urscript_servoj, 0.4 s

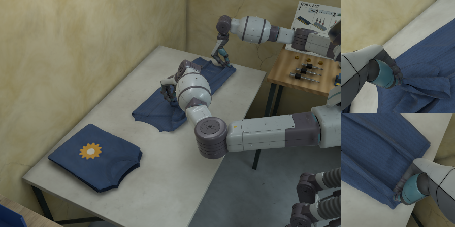R joints 83 52 -48 73 67 -97 19, 737 -490 835, -63 8 -77, 77 -9 -63, 0, tips 20 47 154, 28 64 155, 6 61 154. L joints 106 27 -84 88 48 -67 57, 868 -4 888, 0 1 -100, -99 16 0, 0, tips 20 -54 153, 30 -69 155, 6 -61 154. Torso joints 419. Base. Camera 253 1228 1989, 34 -67 -66, -90 -44 -1
servoj([1.4543, 0.9134, -0.8441, 1.2663, 1.1778, -1.6926, 0.3246]) # right
rq_move(255) # right
set_thumb([0.020, 0.047, 0.154]) # right
set_index([0.028, 0.064, 0.155]) # right
set_middle([0.006, 0.061, 0.154]) # right
servoj([1.8433, 0.4765, -1.4684, 1.5347, 0.8369, -1.1774, 0.9988]) # left
rq_move(255) # left
set_thumb([0.020, -0.054, 0.153]) # left
set_index([0.030, -0.069, 0.155]) # left
set_middle([0.006, -0.061, 0.154]) # left
set_torso([0.419])
set_base([0.000, 0.000, 0.0000])

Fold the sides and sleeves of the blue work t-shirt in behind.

servoj([1.4530, 0.9129, -0.8446, 1.2649, 1.1780, -1.6917, 0.3239]) # right
set_thumb([0.023, 0.069, 0.147]) # right
set_index([0.028, 0.048, 0.150]) # right
set_middle([0.007, 0.056, 0.152]) # right
servoj([1.8217, 0.4170, -1.4820, 1.3908, 0.8311, -1.0974, 0.9500]) # left
set_thumb([0.023, -0.072, 0.146]) # left
set_index([0.029, -0.055, 0.150]) # left
set_middle([0.006, -0.058, 0.153]) # left
